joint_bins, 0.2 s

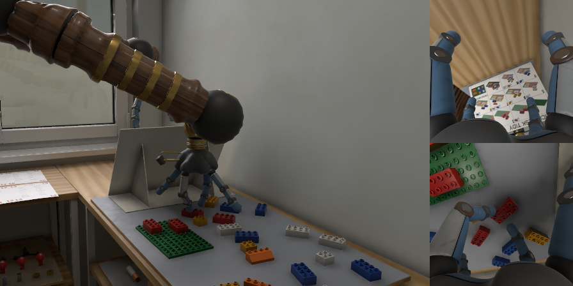R joints 23 63 -94 93 63 -87 44, 635 23 55, 0 0 -100, 89 46 0, 40, tips 0 -29 179, 144 0 160, 0 30 178, -146 0 158. L joints -6 81 85 78 -70 -104 132, 725 556 253, 10 -23 -97, 92 38 0, 195, tips 0 110 179, 110 0 179, 0 -110 179, -110 0 179. Torso joints 364. Base. Camera 33 -1056 469, 52 84 -18, 85 -52 2

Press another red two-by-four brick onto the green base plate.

129 125 126 126 125 131 125 52 128 128 128 128 128 128 128 128 128 128 128 128 128 128 128 128 128 128 128 255 128 128 128 128 128 128 128 128 128 128 128 128 128 128 128 128
